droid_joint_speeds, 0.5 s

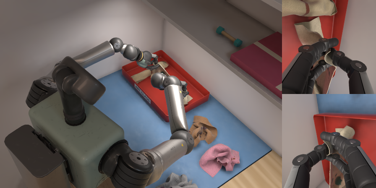R joints 57 1 -54 72 -52 -84 -65, 718 31 141, 70 -16 -70, -68 16 -71, 0, tips 0 -3 143, 23 -6 143, 0 11 150, -23 -6 143. L joints 52 42 -41 81 -51 -34 -101, 773 277 143, 70 -15 -70, 68 -15 72, 0, tips 0 5 144, 23 8 143, 0 -9 149, -23 7 143. Torso joints 731. Base. Camera -284 -606 1349, 50 47 -73, 69 -73 1

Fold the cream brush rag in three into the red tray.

[0.14, 0.00, -0.21, -0.23, 0.18, 0.24, -0.03, 1.00, 0.000, 0.000, 0.000, 0.000, 0.000, 0.000, 0.000, 0.000, 0.000, 0.000, 0.000, 0.000, 0.06, -0.11, -0.07, -0.25, 0.12, 0.07, -0.16, 1.00, 0.000, 0.000, 0.000, 0.000, 0.000, 0.000, 0.000, 0.000, 0.000, 0.000, 0.000, 0.000, 0.000, 0.000, 0.000, 0.000]
